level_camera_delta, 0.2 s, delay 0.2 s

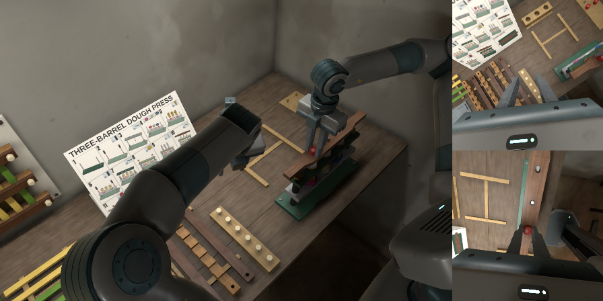R 214 756 663, -1 100 0, 67 1 -74, 23. L -31 683 547, -10 93 36, 96 0 28, 47. Base. Camera 997, -5 75 66, 100 6 0

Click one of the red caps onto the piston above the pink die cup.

R500505501500500500477 L500500501500500500500 B500500500
